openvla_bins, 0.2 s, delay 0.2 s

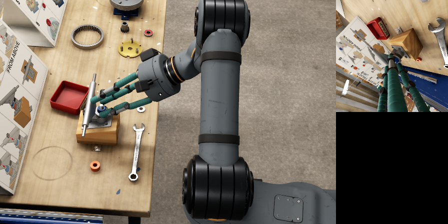R -162 -19 1243, -85 36 39, 53 51 68, 32. Camera 1076, 5 -63 -77

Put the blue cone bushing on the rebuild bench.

128 128 128 128 128 128 41
